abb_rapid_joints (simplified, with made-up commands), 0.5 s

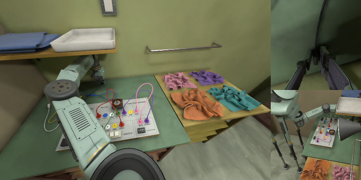R joints -41 102 100 54 73 83 -169, 898 153 22, 9 -5 -99, 39 92 -1, 20. Torso joints 558. Base. Camera 237 -15 513, 72 -13 -69, -18 -98 0
MoveAbsJ [-40.9,101.8,100.3,53.9,72.9,83.1,-168.8], v10, fine, tool0;
g_MoveTo 20.3;
Set_torso [558.4];
Set_base [0.0,0.0,0.0];

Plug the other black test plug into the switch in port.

MoveAbsJ [-40.9,101.8,100.3,54.0,72.9,83.0,-168.9], v10, fine, tool0;
g_MoveTo 11.3;
Set_base [0.0,-0.1,0.0];
